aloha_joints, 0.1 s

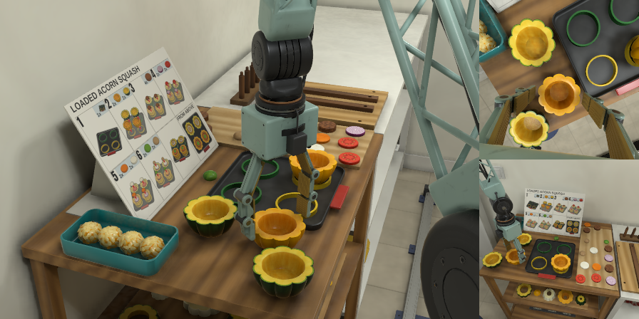R joints 78 41 127 -1 12 -17, 159 -590 68, 0 0 -100, -87 -50 0, 125. Torso joints 228. Base. Camera 299 347 713, -6 -88 -48, -100 7 0
[1.353, 0.717, 2.212, -0.016, 0.214, -0.290, 0.71, 0.228, 0.000, 0.000, 0.000]

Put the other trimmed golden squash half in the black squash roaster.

[1.353, 0.734, 2.215, -0.016, 0.191, -0.290, 0.71, 0.228, 0.000, 0.000, 0.000]
